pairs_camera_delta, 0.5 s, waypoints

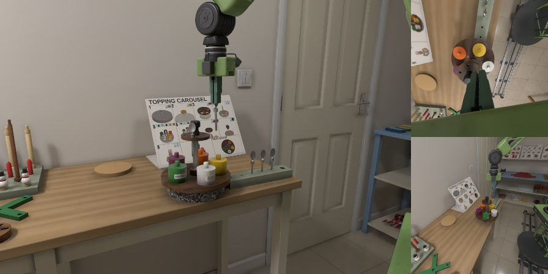R 32 -97 839, 1 97 23, 76 14 -64, 3. Base. Camera 376, 0 -97 -23

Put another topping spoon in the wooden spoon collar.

position x=-35 y=+4 z=-18 rotation rx=+0.1 ry=-10.0 rz=-1.8 grip=-3 | base forward=+0 left=+0 turn_left=+0.0
